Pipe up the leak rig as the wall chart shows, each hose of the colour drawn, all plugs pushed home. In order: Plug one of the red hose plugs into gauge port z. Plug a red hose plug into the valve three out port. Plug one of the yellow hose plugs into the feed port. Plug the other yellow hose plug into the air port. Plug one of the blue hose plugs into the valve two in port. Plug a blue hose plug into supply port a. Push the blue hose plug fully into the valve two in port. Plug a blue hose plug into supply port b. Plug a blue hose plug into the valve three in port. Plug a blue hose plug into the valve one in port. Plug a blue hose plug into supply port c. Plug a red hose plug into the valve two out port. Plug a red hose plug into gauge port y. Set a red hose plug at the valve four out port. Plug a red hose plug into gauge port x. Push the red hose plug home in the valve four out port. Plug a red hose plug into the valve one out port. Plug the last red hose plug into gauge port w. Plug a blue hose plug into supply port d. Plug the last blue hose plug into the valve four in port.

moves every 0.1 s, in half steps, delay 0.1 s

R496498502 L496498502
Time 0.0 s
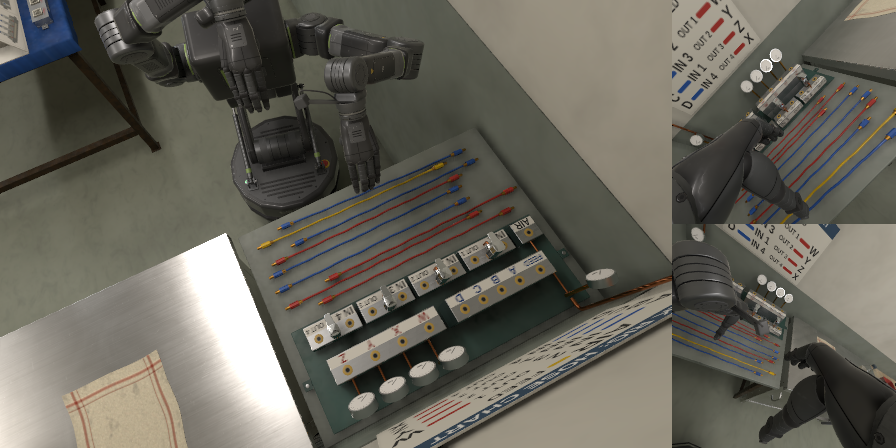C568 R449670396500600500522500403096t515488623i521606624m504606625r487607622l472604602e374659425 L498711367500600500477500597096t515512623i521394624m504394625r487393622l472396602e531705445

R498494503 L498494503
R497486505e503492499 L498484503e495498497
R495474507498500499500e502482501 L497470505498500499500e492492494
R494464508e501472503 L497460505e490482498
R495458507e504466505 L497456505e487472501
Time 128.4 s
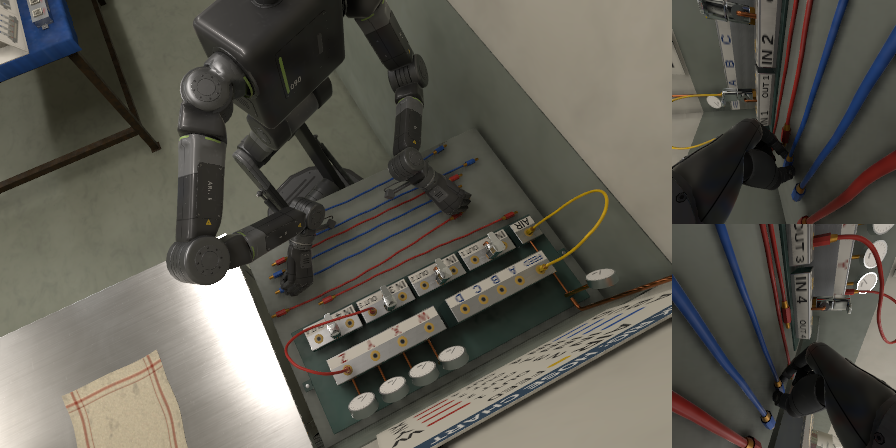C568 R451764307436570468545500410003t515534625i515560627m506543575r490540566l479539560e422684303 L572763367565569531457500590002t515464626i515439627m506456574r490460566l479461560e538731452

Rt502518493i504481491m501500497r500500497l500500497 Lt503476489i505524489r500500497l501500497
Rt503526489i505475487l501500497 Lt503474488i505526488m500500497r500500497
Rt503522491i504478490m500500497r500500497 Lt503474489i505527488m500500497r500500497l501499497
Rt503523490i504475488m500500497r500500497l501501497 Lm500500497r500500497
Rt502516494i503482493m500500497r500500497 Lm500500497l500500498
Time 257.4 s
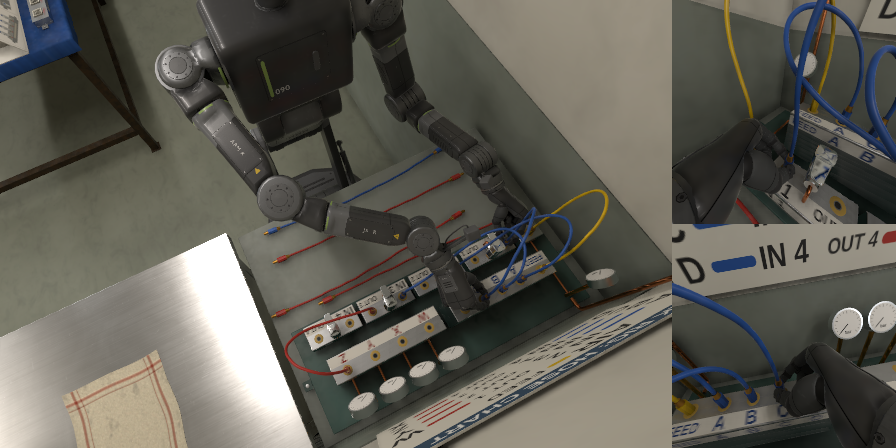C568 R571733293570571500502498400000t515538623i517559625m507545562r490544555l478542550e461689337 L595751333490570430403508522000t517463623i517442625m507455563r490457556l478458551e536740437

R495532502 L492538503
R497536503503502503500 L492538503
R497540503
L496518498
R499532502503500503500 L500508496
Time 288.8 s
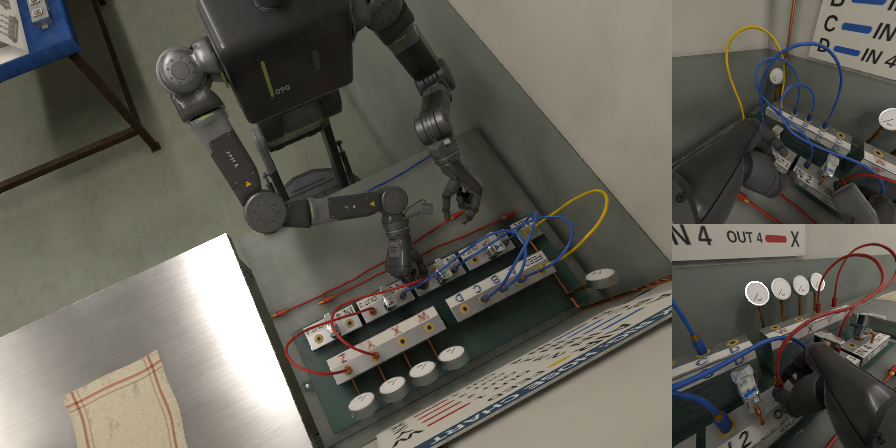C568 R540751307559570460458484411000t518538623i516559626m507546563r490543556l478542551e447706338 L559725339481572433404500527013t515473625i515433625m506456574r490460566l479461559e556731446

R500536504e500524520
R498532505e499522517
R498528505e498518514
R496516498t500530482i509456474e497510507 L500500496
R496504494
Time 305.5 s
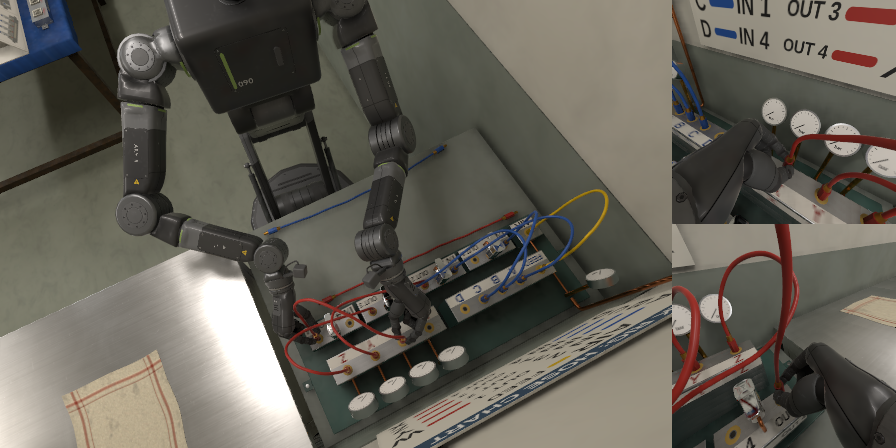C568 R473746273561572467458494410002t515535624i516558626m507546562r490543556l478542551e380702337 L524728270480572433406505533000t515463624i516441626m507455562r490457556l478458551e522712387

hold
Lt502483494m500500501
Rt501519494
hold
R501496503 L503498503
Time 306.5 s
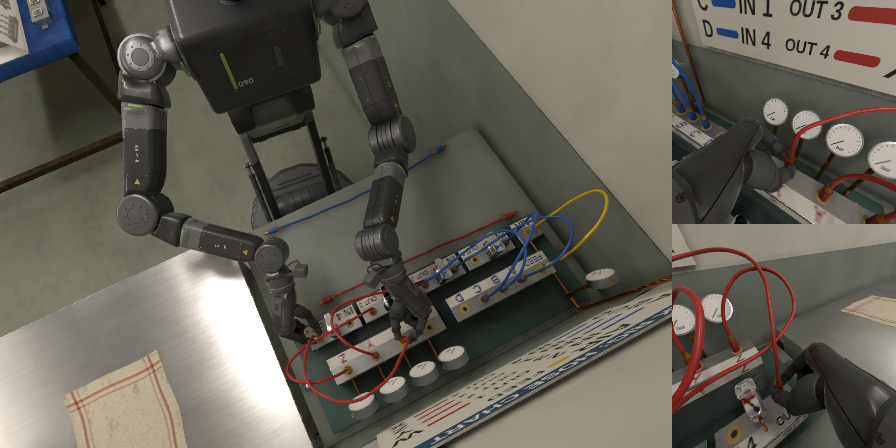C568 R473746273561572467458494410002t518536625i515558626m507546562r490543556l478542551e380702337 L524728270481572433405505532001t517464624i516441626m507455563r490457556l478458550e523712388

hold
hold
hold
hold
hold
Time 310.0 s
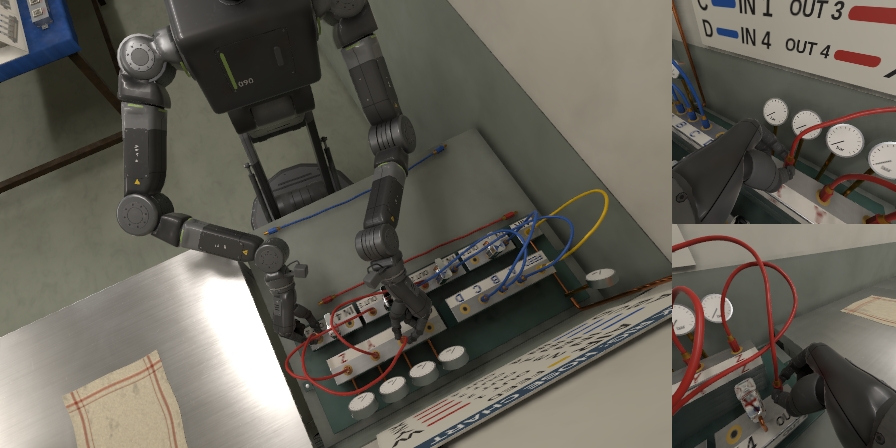C568 R473746273561572467458494410002t518535624i518558626m507546562r490543556l478542551e380702337 L524728270481572433405505532001t515464624i516441626m507455563r490457556l478458551e523712388

hold
hold
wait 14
Rt504519493 Lt500483494
hold
hold
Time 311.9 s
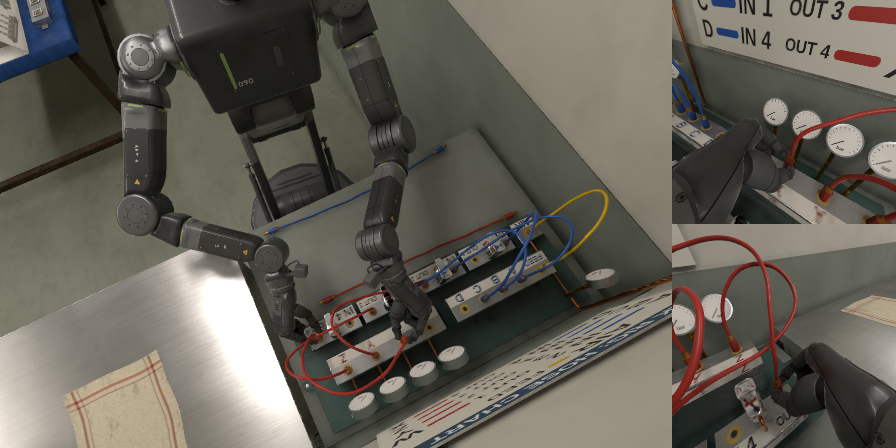C568 R473746273561572467458494410002t519535624i518558626m507546562r490543556l478542551e380702337 L524728270481572433405505532001t515464624i516441626m507455563r490457556l478458551e523712388

R497504503502500501500 L499504502
R496512505 L498510499499500497500
R497512503503500499500 L498512499
R499506502t500519493 L499506502
R499504502 L501504503
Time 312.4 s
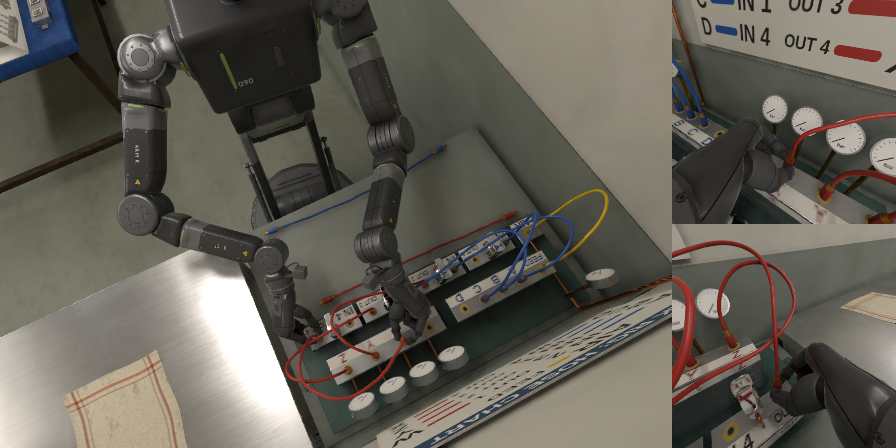C568 R472748274561572468458496410002t520535624i518558626m507546562r490543556l478542551e380703338 L524730270481572433406506532001t514464624i516441626m507455563r490457556l478458551e522712388

R501506504 L501506503
R501508503 L501508503
R501510503 L501508504
R501514503t500522491i502476490 L501510503
R504516501501500503500t500525489i503473487 L501514503t502479492i504522491
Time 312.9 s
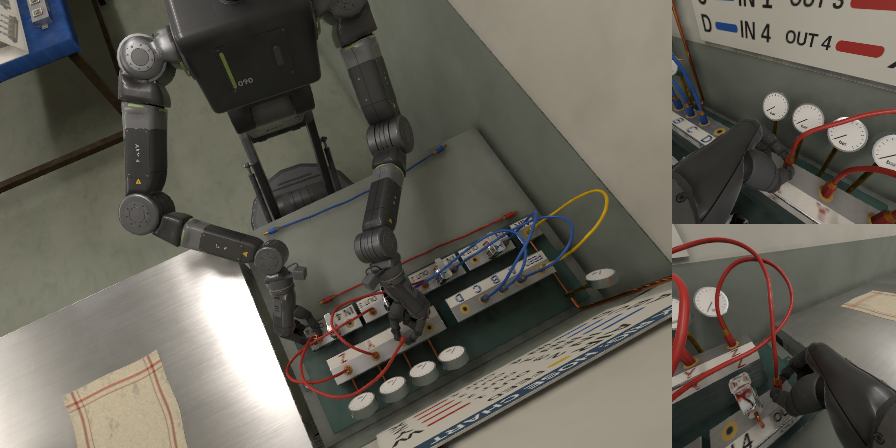C568 R472749274562571467458495410001t521536624i518558626m507546562r490543556l478542551e380704338 L524732270481571433406506532001t514464624i516441626m507455563r490457556l478458551e522713388

Rt500528488i505469485 Lt502476490i505525489
Rt498529486i507466482 Lt503472488i506529486
Rt498531484i508462479 Lt503469485i506532483
Rt498533483i509461477 Lt504466483i507535481
Rt497532484i508461478 Lt504465482i507536480
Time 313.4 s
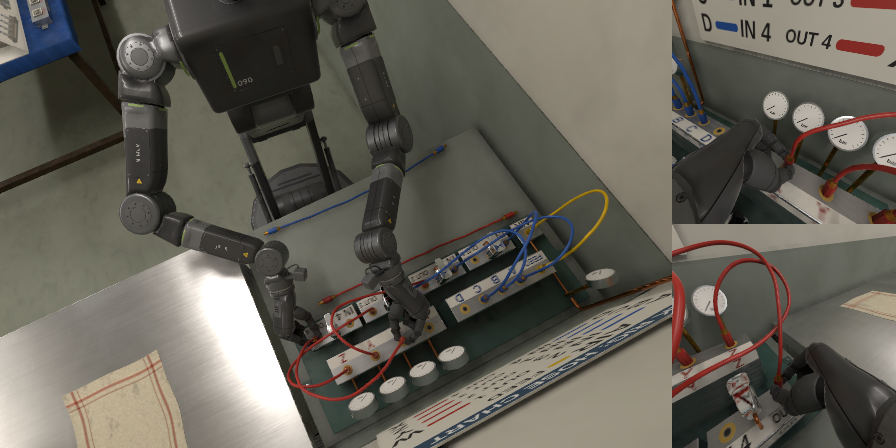C568 R472750273561572467457495410000t523539623i516559626m507546562r490543556l478542551e381704338 L524732270482571432406506532000t515463624i516441626m507455563r490457556l478458551e521713388

R504504506 L504506501504500506500i507536479
R504498506 L506504500505500510500
R505492504 L506504500506500513500
R505488504t496532483i509460477 L506504502505500510500
R502488505 L503502503
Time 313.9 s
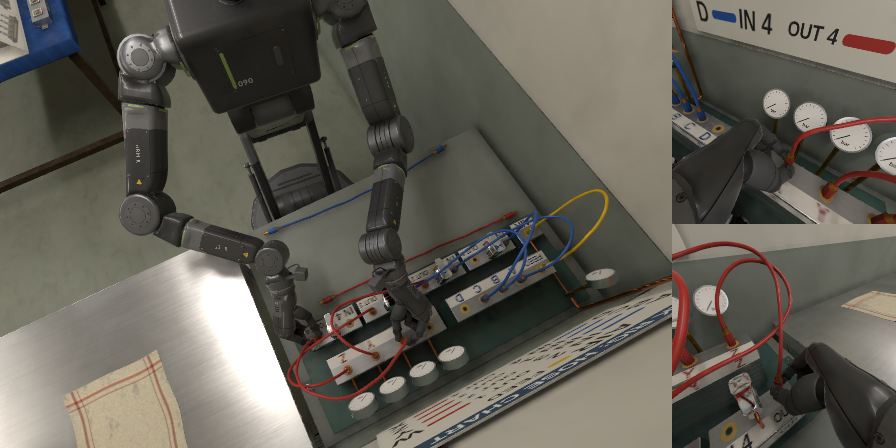C568 R472749273561572468458496409000t522538623i516559626m507546562r490543556l478542551e381704338 L525733270477572434405499533000t515463624i516442626m507455563r490457556l478458551e522712388

Rt494526488i507466483 L502502505
R499494502t492518493i505473488m500500499r500501499l500501499 L501504504
Rt491514495i504477491l500501500 L501504503
hold
Rt498516494i502478491m500500501r500499500
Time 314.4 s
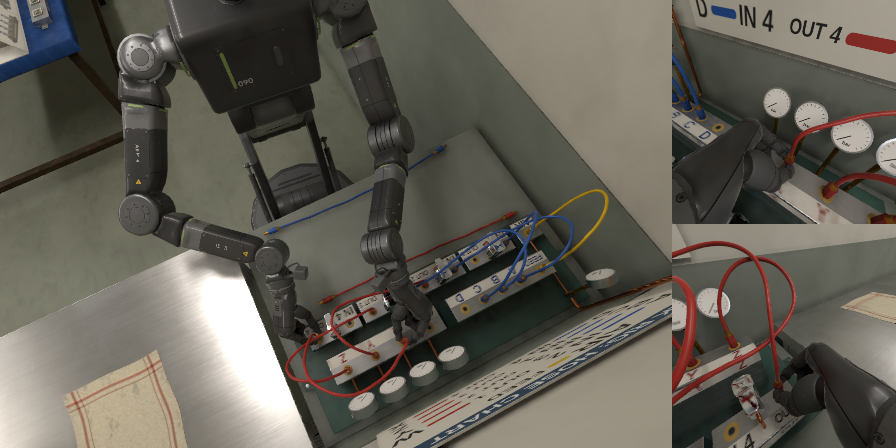C568 R473748274561572468458496409001t513536624i519558627m507546561r490544555l478543550e381703338 L525733270476572435405498533000t515463624i516442626m507455563r490457556l478458551e522712388

Rt506517494i499481492
Rt512517494l501499500
hold
Rt512518494r499500500
hold
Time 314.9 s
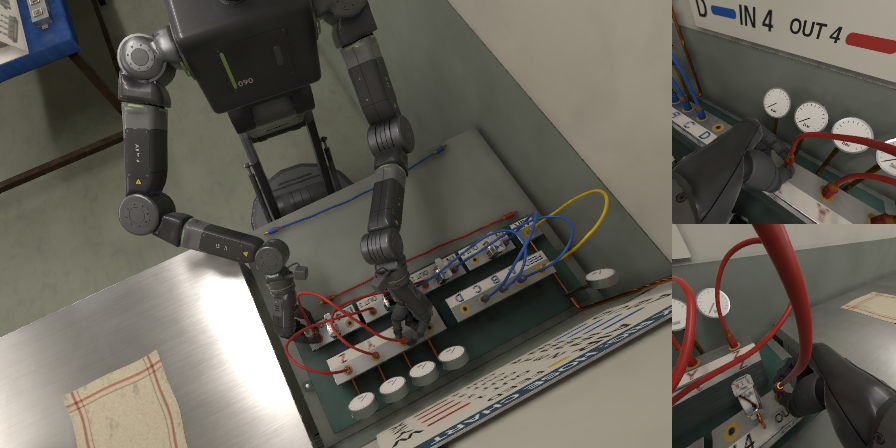C568 R473748273561572468458495409000t509537623i524554626m507546562r490543555l478542550e381703338 L525733270476572435405498533000t515463624i516442626m507455563r490457556l478458551e522712388

Rt513517495i496482492
hold
Rt514517494i495481491
Rt506516495i490486494
Ri494482492
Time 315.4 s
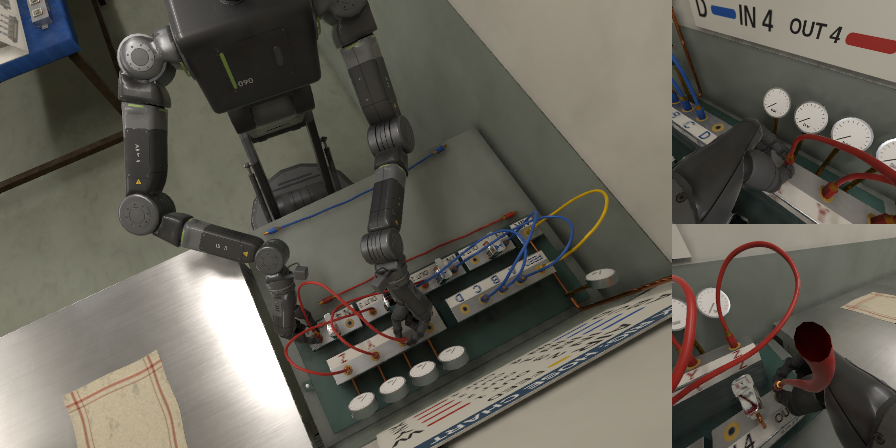C568 R473748273561572468458495409000t511537624i521556626m507546563r490543555l478542550e381703338 L525733270476572435405498533000t515463624i516442626m507455563r490457556l478458551e522712388

hold
hold
hold
hold
hold
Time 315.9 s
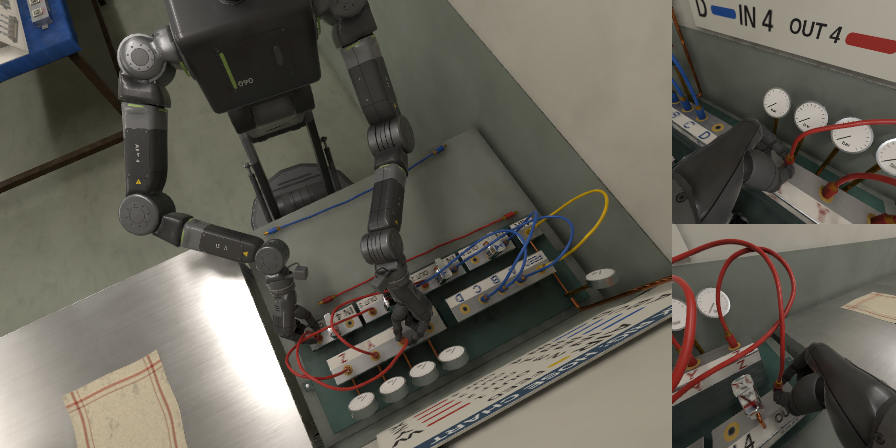C568 R473748273561572468458496409002t514534625i516557626m507546563r490543555l478542550e381703338 L525733270476572435405498533000t515463624i516442626m507455563r490457556l478458551e522712388

hold
hold
Rt503518492i503483492
Rt504521490i504479490
Rt504524488i504476487
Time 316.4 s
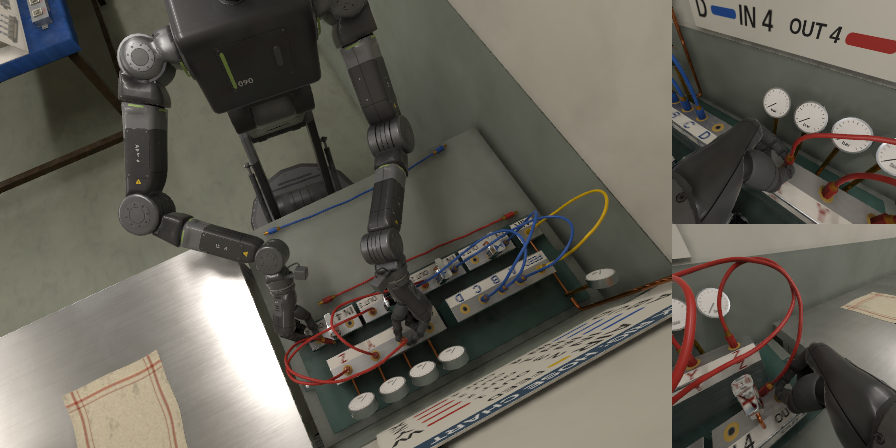C568 R473748273561572468458495409000t514541623i517550624m507546563r490543555l478542550e380703338 L525733270476572435405498533000t515463624i516442626m507455563r490457556l478458551e522712388

Rt505527486i505473484
Rt506530484i506470481
Rt507531483i507469480
Ri506469480
Ri506470481m500499500l500500501
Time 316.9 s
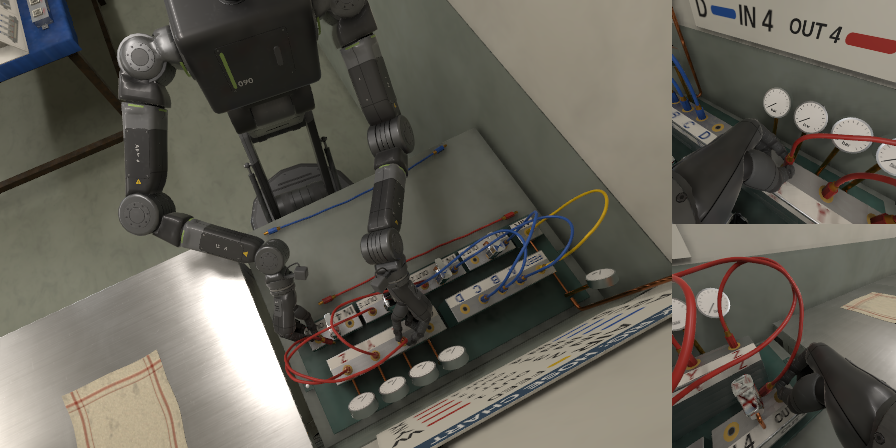C568 R473748273561572468458495409000t511543622i517548624m507546563r490543555l478542550e380703338 L525733270476572435405498533000t515463624i516442626m507455563r490457556l478458551e522712388

Rt507521490i504480489m500499503r500499502
R499496502t506502498i500500498m500499506r500499503l501498505
Rt505488502i498515501m500498508r501497507l501498507
Rt503487502i497516501m500499508r500498508l501498506
Ri497516502m500500506r500499506
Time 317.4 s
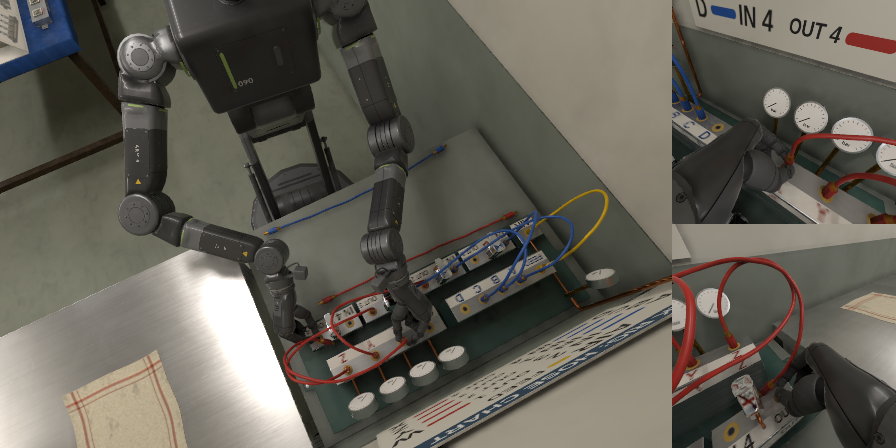C568 R472748273561572468458495409000t515537623i517556624m507543570r490540561l479539556e380703338 L525733270476572435405498533000t515463624i516442626m507455563r490457556l478458551e522712388

Ri498510501m500500502l500500502
Ri499506500m499500501r500500502l500500502
hold
Ri500501500
R499496504i500499501
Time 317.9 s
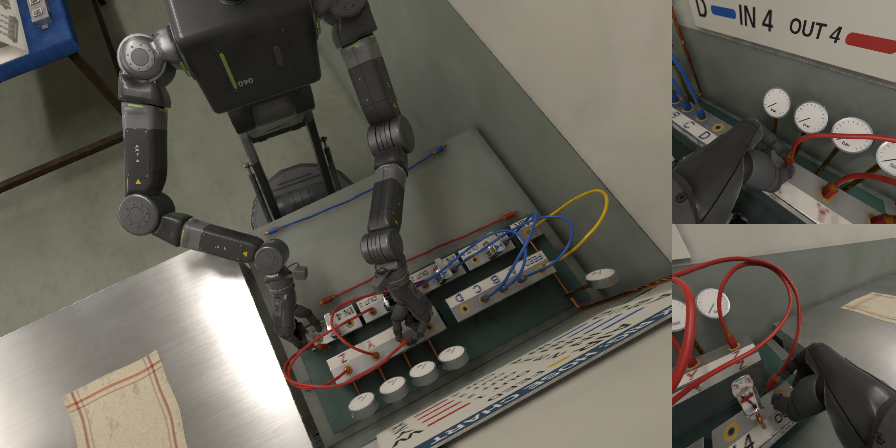C568 R472748273561572468458496409013t515529624i514570625m506543574r490540566l478539560e380703338 L525733270476572435405498533000t515463624i516442626m507455563r490457556l478458551e522712388

R499498502498496493500i500498501
R498500499498490489500i500496500e480498502
R497502497496484482500
R498500495494480475500i500496499
R498502495495478471500
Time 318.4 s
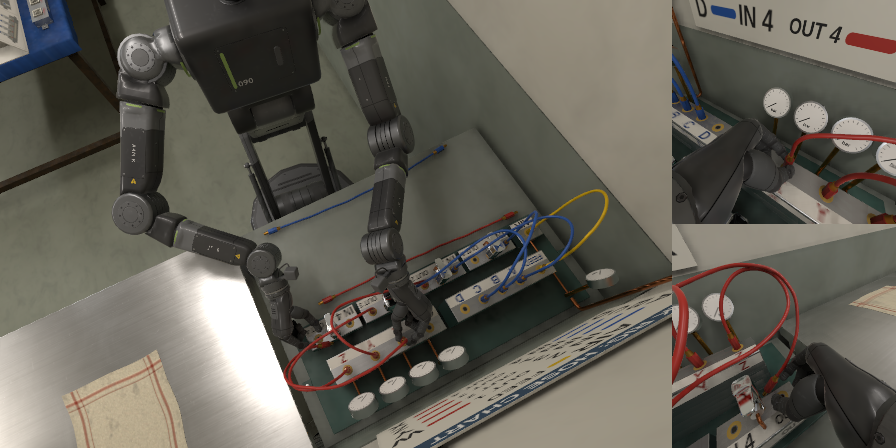C568 R472748273571565472465497406012t515529624i515567626m506543574r490540566l478539560e377703338 L525733270476572435406498533000t515463624i516442626m507455563r490457556l478458551e522712388

R498502495495478473500
R499500496496480475500i500499500
R501500498497484480500
R500500500496490486500
R499500502498496493500
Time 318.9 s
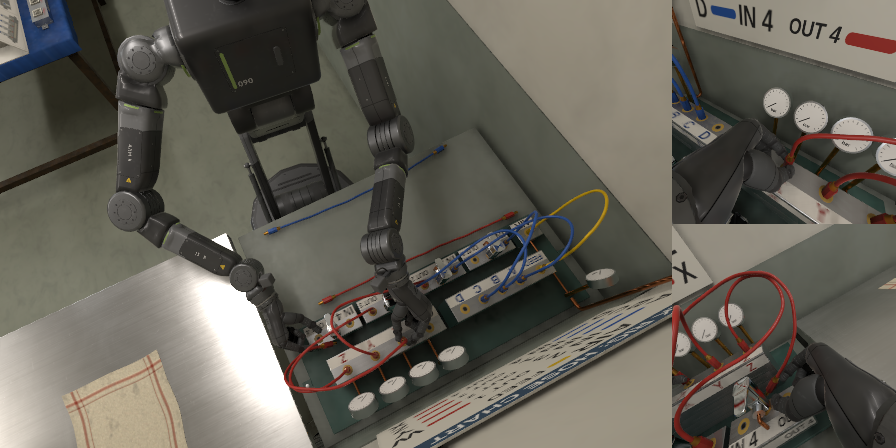C568 R473748272587547484481500402011t515529624i515565625m506543574r490540566l478539560e371708343 L525733270476572435405498533000t515463624i516442626m507455563r490457556l478458551e522712388

hold
hold
hold
hold
R501498503507506498500
R501498503516514497500
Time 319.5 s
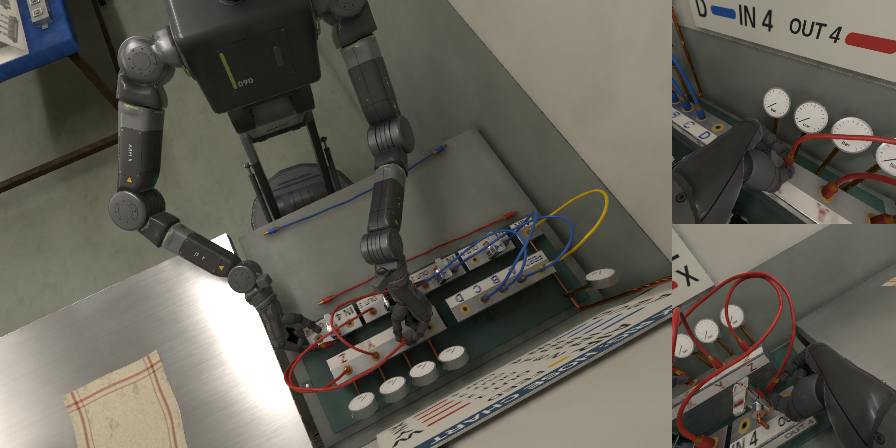C568 R473748272588545484482500402011t515529624i515565625m506543574r490540566l478539560e370709344 L525733270476572435405498533000t515463624i516442626m507455563r490457556l478458551e522712388

R504496501521520495500e508486488
R504494501523522495500
R501494503525524494500
R501496503527526495500
R501496503527524495500
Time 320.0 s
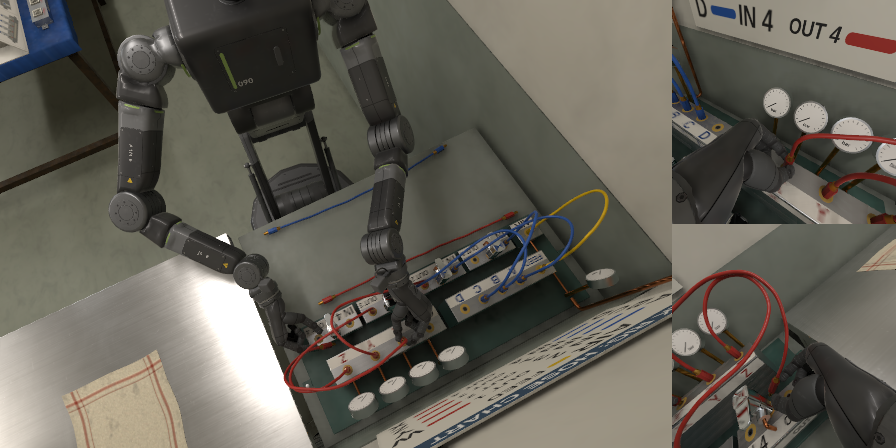C568 R473748272586545478466519408011t515529624i515565625m506543574r490540566l478539560e372707342 L525733270476572435405498533000t515463624i516442626m507455563r490457556l478458551e522712388

R503496503527524497500
R503496503527524497500
R503494503525524494500
R501496503525524494500
R502496501527526495500e527492490
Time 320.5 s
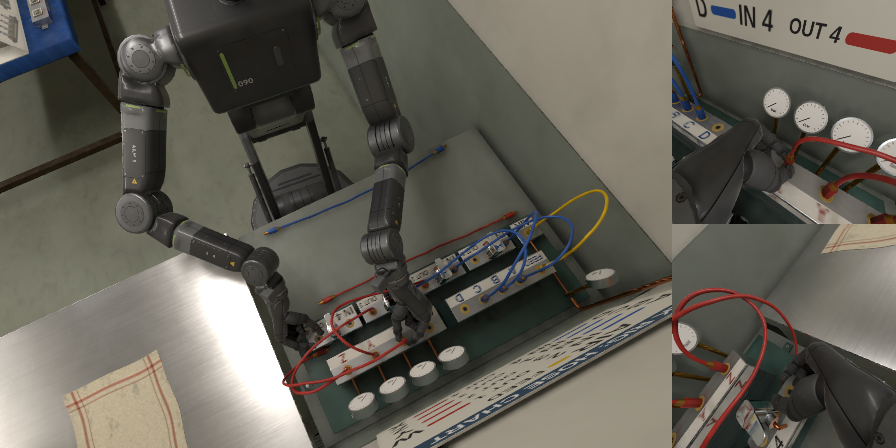C568 R473748272582548470448544427011t515529624i515565625m506543574r490540566l478539560e378707340 L525733270476572435405498533000t515463624i516442626m507455563r490457556l478458551e522712388

R502496501527526495500
R503496503525524496500
R501496503527524497500e532504501
R504494501527524495500
R502496501527524495500e535506502 Lt505465482
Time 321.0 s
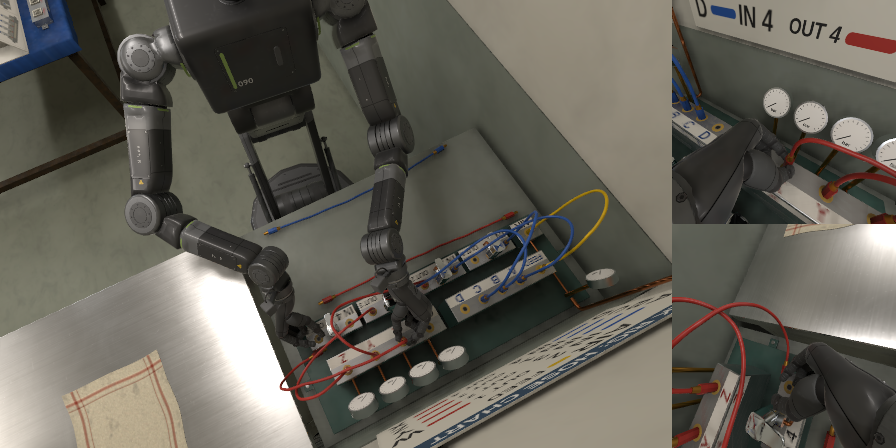C568 R473747272577552464437560451011t515529624i515565625m506543574r490540566l478539560e384706339 L525733270476572435405498533000t515463624i516442626m507455563r490457556l478458551e522712388

R502496501525526494500
R501496503527526495500
R502496501527524497500
R502494501525524496500
R501496503525524494500
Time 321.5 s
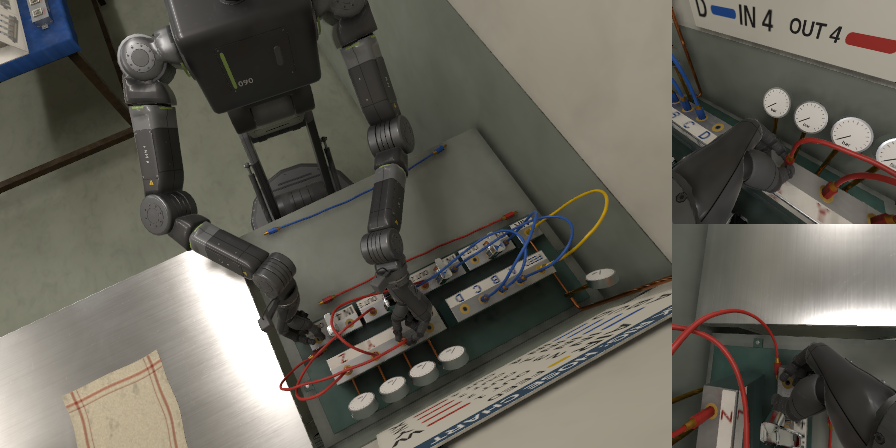C568 R473747271571558461432571482011t515529624i515565625m506543574r490540566l478539560e392706339 L525733270476572435406498533000t515463624i516442626m507455563r490457556l478458551e522712388

R501496503523522495500
R502496501520520497500
R502496501513512498500
R501498503507506498500
hold
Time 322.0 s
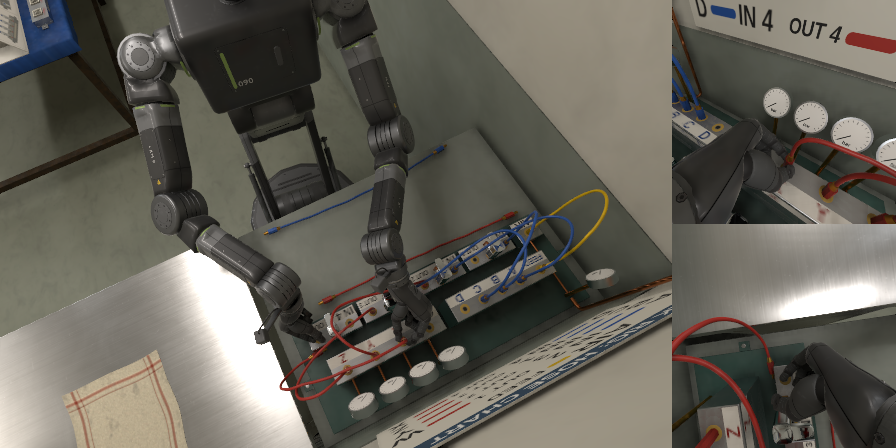C568 R474747271566563460434574508011t515529624i515565625m506543574r490540566l478539560e399703338 L525733270476572435406498533000t515463624i516442626m507455563r490457556l478458551e522712388

hold
R499496502 L499502504498500493500t505462479i508538477
L496504505496500488500
L497510508497500490500t506462479
L498518506i508539476
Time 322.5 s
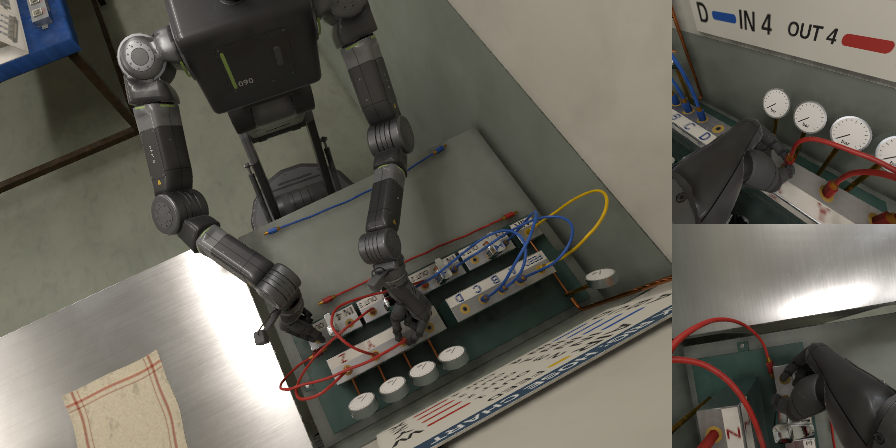C568 R474747271566563460434575509011t515529624i515565625m506543574r490540566l478539560e399703338 L525733270479572433406502533000t515463624i516441626m507455563r490457556l478458551e522713388

L498526506
L498532506
L497536508
L497538508
L495536507
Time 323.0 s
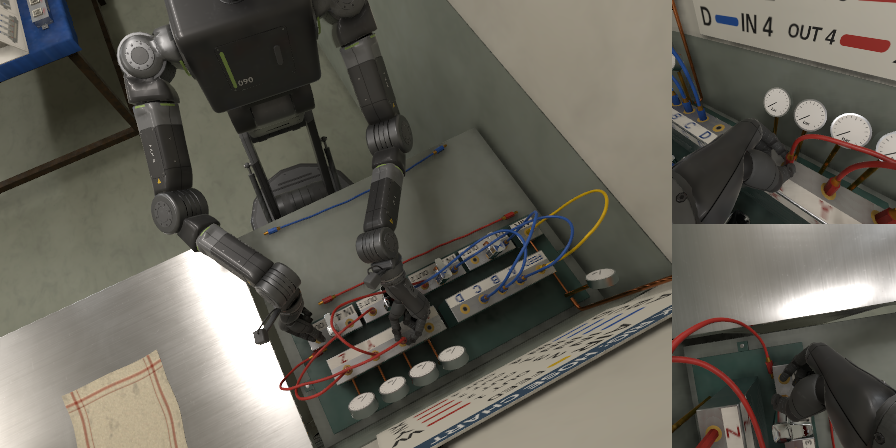C568 R474746272566563460434575509011t515529624i515565625m506543574r490540566l478539560e400703338 L524734271480570432406505533000t518462624i517441626m507455563r490457556l478458551e521714389

hold
L499518504e503496497
L502506501
L502506501
hold
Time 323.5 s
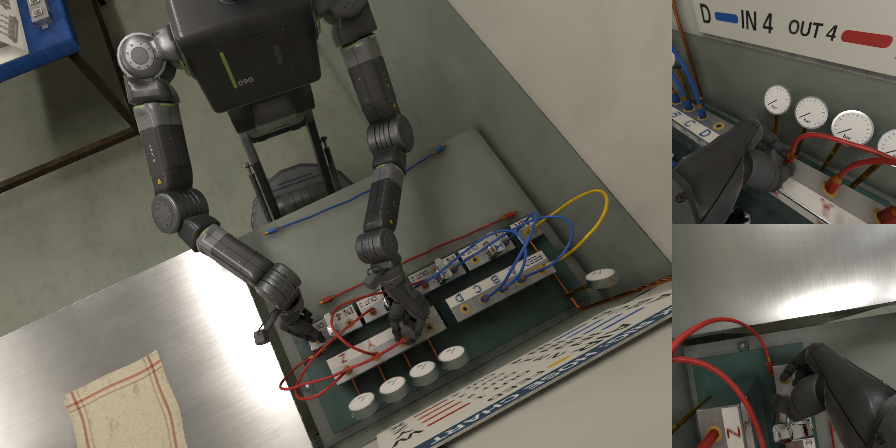C568 R474746271566563460434575509011t515529624i515565625m506543574r490540566l478539560e400703338 L524735271480571432406505533000t518461623i516440626m507455563r490457556l478458551e522714389

R499498502
hold
L501506503t502471486i506532484
L501502503t500490496i501512496
L501498503t500501500i500499500
hold
L501496504t500501500i500498500
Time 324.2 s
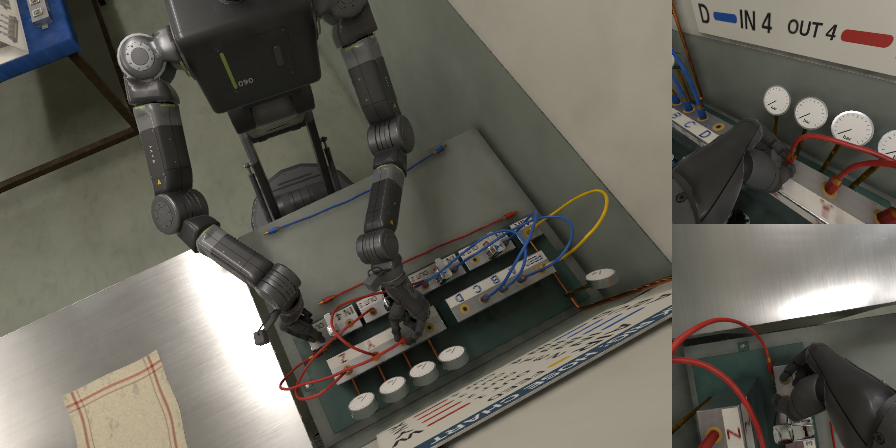C568 R474747271566563460434575509011t515529624i515565625m506543574r490540566l478539560e399703338 L524735270480572433406504533002t518463624i515439626m507455563r490457556l478458551e522714389

L502488511t500501500i500498500
L505478521t500506500i500495500m500500502r500501501l500501501
L510458537t498509500i499495500r500500503l500500503
R497496501 L515446554t498507500i499497499m500501507r500501504l500501504
R487492500495490502500 L520456564m500503506r500503504l501503504
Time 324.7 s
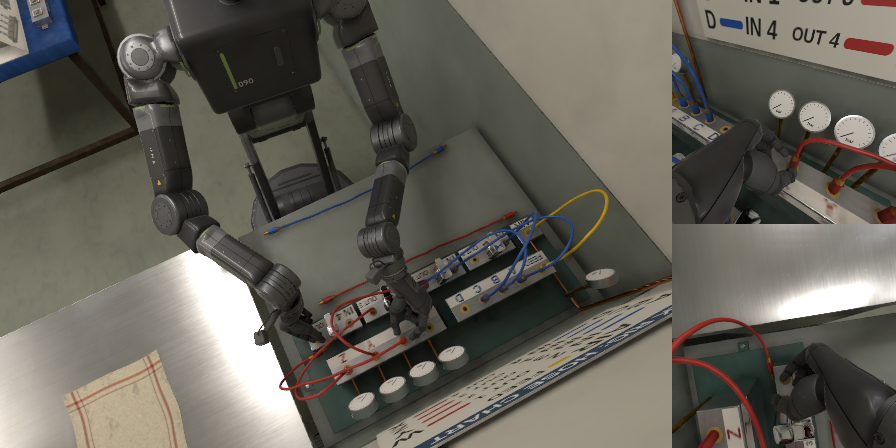C568 R474747271566563460434575509011t515529624i515565625m506543574r490540566l478539560e399703338 L526731274480572433406504533010t517470624i516434626m507455564r490458557l478458552e525715392

R473488497489482507500 L521480573i500501500m500501506r500503504l501502505
R460486494484474509500 L525488585t499500500m500500505r500502504e546522563
R454484492481470510500e443494495 L529488597i500501500r500500502e552520576
R454484492481468510500e441490494 L532488602r500500502l500500502e552518582
R455482490481466512500 L530488606e548514587
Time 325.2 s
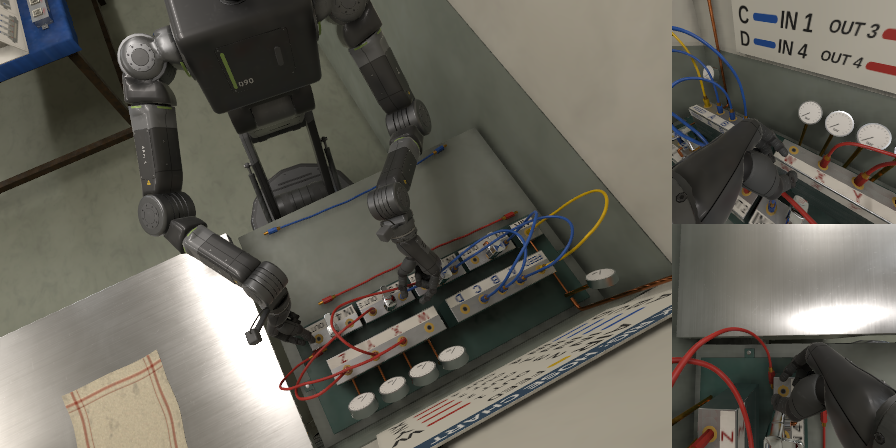C568 R467744270569564465430570490011t515529624i515565625m506543574r490540566l478539560e390703337 L532724295480572433405504532013t515473624i515433626m507457573r490461564l479461558e535721407

R456484487481466512500 L528488606r500500502e545508588
R457486483481466510500 L522486605r500499501e543502589
R461488480481468510500 L499488599501506503500r500499501
R459490477481468510500 L471488587503510503500
R461492471481468510500 L446492564503510503500
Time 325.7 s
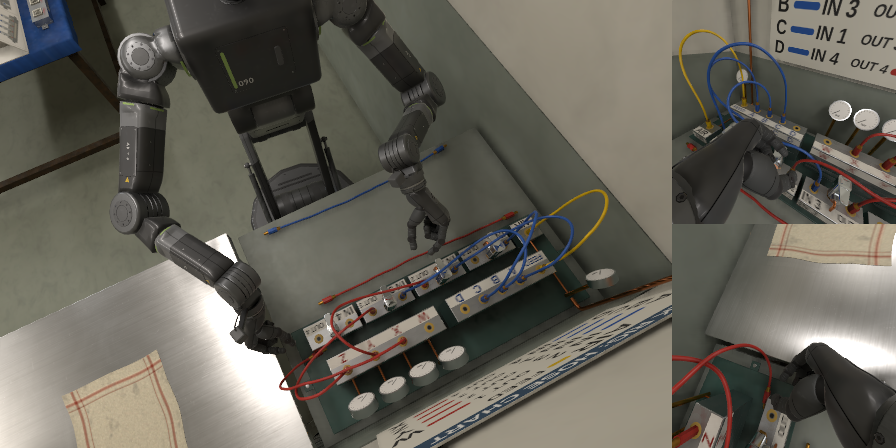C568 R455741265571566476432557454011t515529624i515565625m506543574r490540566l478539560e374700337 L536721324478572434406503535013t515473624i515434625m507457574r490460566l478461560e547723433

R462494470481468510500 L434494538502510505500
R467492467480468510500 L450498516501508504500
R472492465479468512500 L473500505
R484492461481468512500 L490498503
R492490457481468510500
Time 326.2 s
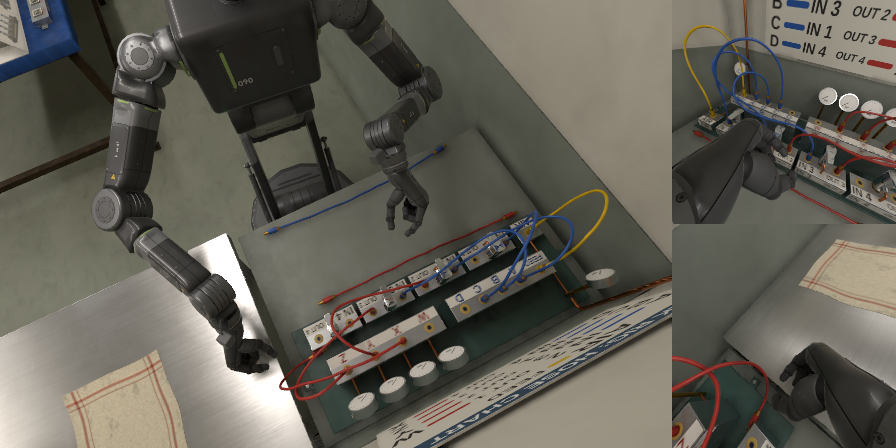C568 R447740258571569485443542429011t515529624i515565625m506543574r490540566l478539560e369697337 L525721331472572436408500540013t515473624i515434625m507457574r490460566l479461560e545725435

R500490458482470509500
R505492462484476509500
R507494475489484507500
R503496491
hold
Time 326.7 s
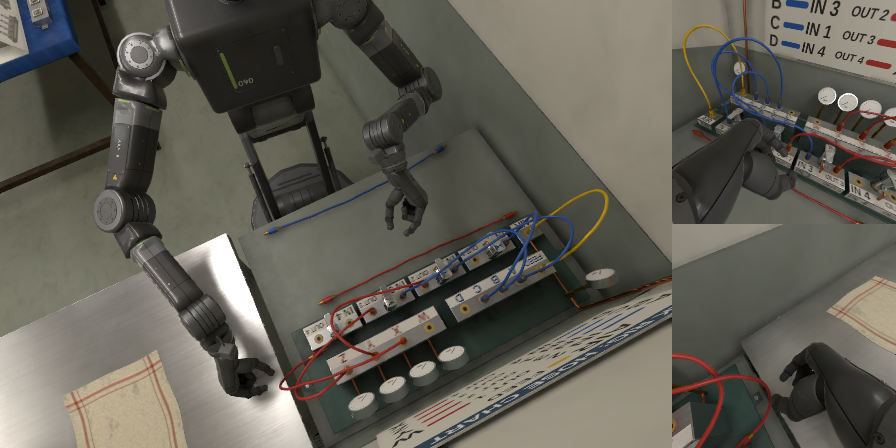C568 R447738248568573492459528413011t515529624i515565625m506543574r490540566l478539560e373694334 L525721331472572436409500540013t515473624i515434625m507457574r490460566l479461560e545725435

R499496502498500499500
hold
R499498502500500500500
hold
hold
R510506501
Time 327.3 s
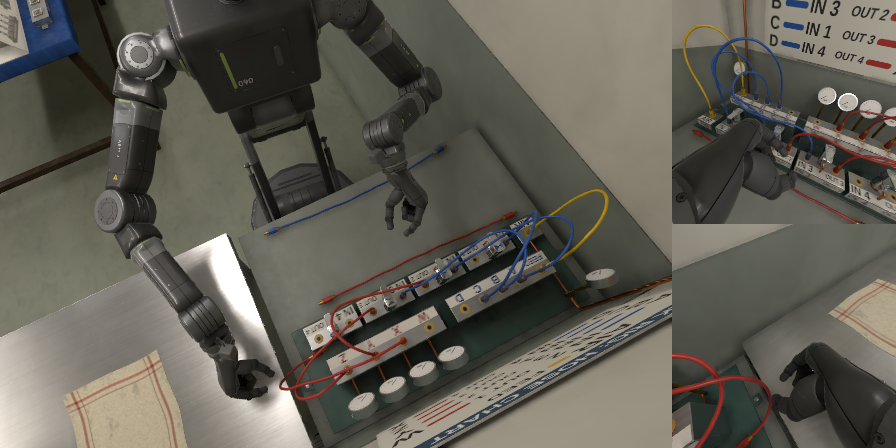C568 R447738247568573492460527412011t515529624i515565625m506543574r490540566l478539560e373694334 L525721331472572436409500540013t515473624i515434625m507457574r490460566l479461560e545725435

R519516500499500502500 L499498502
R523524502501500503500
R523524500501500503500
R521520501
R515514501499500502500
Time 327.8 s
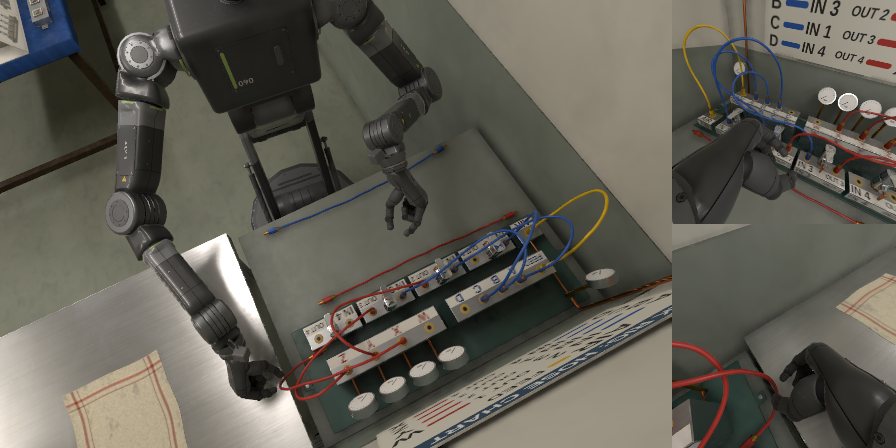C568 R452744247567574492460527412011t515529624i515565625m506543574r490540566l478539560e378696334 L525721331472572436409500540013t515473624i515434625m507457574r490460566l479461560e545725435

R506506502
R504502501
hold
R501498503
hold
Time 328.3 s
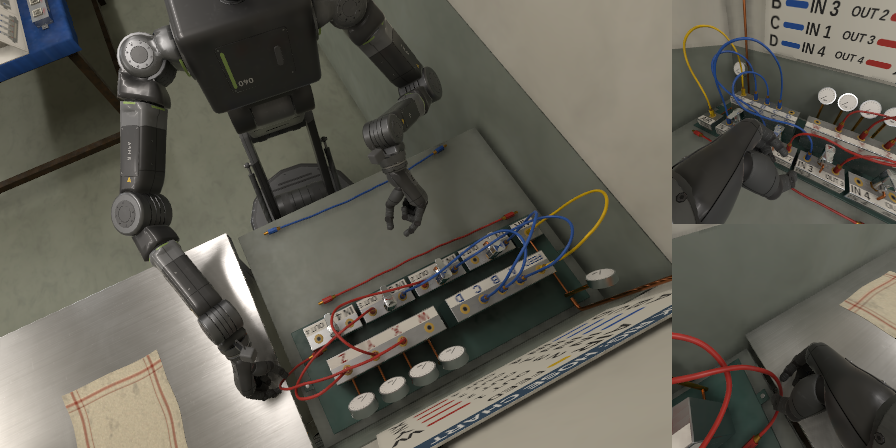C568 R453745247566575492460526412011t515529624i515565625m506543574r490540566l478539560e381696334 L525721331472572436409500540013t515473624i515434625m507457574r490460566l479461560e545725435

hold
R497498503t500503500i501497500e497492497
R495498502t500505500i501495500e497494497
Rt500505500i501495500
Rt500505500i500495500
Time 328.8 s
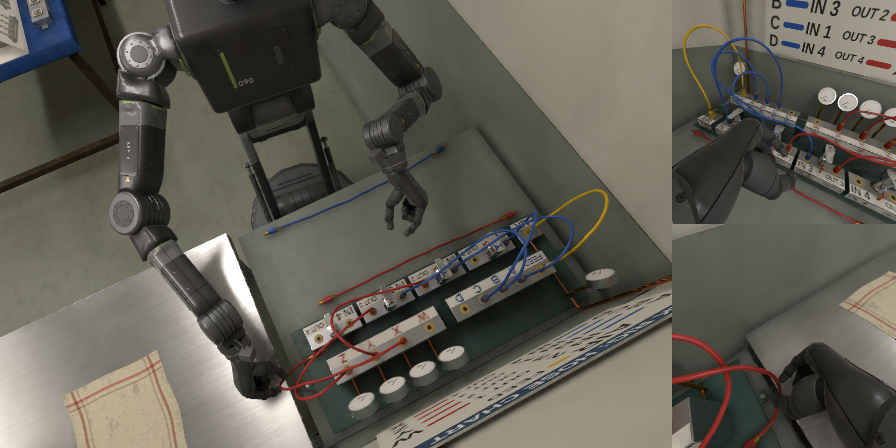C568 R453745247566575492460526412005t515533625i516561626m506543574r490540566l478539560e381696334 L525721331472572436409500540013t515473624i515434625m507457574r490460566l479461560e545725435

R499496502t500505500i500495500
Rt500505500i500495500
Rt500505500i500494500
Rt500505500i501494500
Rt500507500i501493499
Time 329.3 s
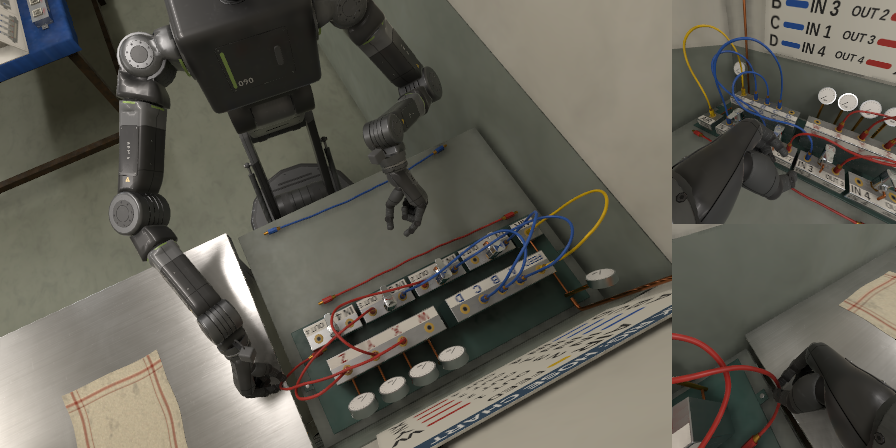C568 R453745247566575492460526412000t515537625i516556626m506543574r490540566l478539560e381696334 L525721331472572436409500540013t515473624i515434625m507457574r490460566l479461560e545725435

Rt500509499i501492498
Rt500508498
Rt502516494i503483494m501500498r500501498l501500498
R499496502t503524490i505475490m501500497r500500497l501500497
R499484502496496501500t504535484i507467483m500500497r500500497
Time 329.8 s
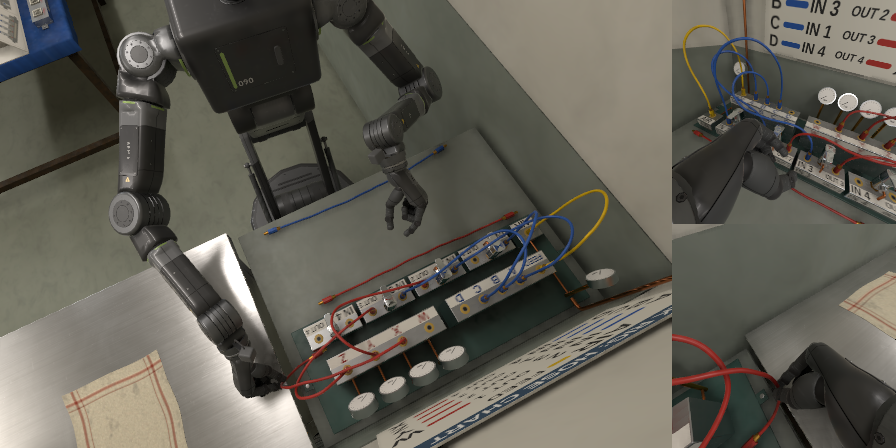C568 R453745247566575492460526412000t515537626i516553626m506543573r490540565l479539559e381696334 L525721331472572436409500540013t515473624i515434625m507457574r490460566l479461560e545725435

R499468502492492499500t504536482i507466482m500500497r500500497l501500497
R499454502489488500500m500500497r500500497
R497448501487486500500m500500497r500500497l501500498
R497446501487486500500m500500497r500500497l500500498
R497446501487486500500t504536483m500500497l500500498
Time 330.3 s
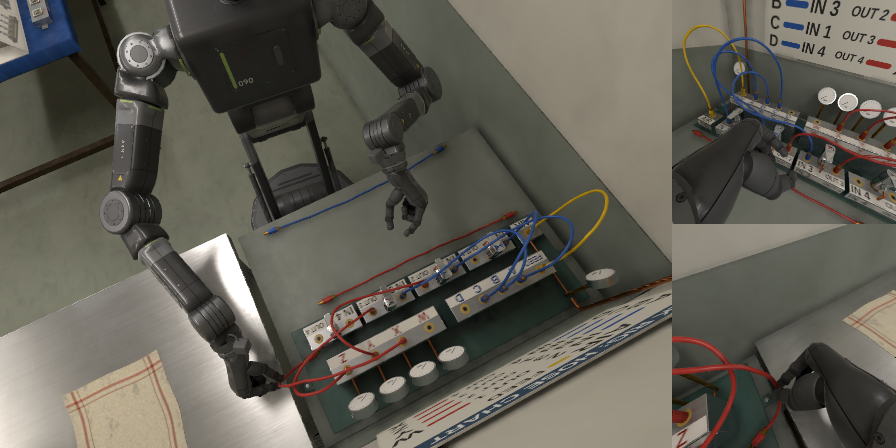C568 R453735247567574492469518407000t515538626i516553626m506544568r490540560l479539555e375693333 L525721331472572436409500540013t515473624i515434625m507457574r490460566l479461560e545725435

R497446501487486500500m500500497r500501497l500500498
R496446501487488500500m500500497l500501498
R496446501488488498500m500501498e478478496
R494446500490488499500m500501498r500501499l500501499
R492448499489488500500l500501499
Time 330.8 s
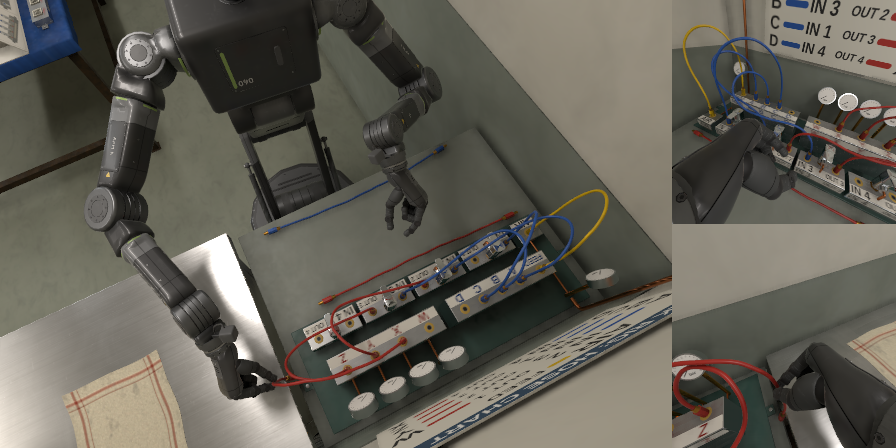C568 R452723247568573491479508403000t515538626i516553626m506544564r490541557l479540552e371690333 L525721331472572436409500540013t515473624i515434625m507457574r490460566l479461560e545725435

R490448499490490499500m500501499r499501499
R492450499492490499500r499501499l500501499
R493458502492492499500r500501499
R495472502494494500500r500502499
R497486501
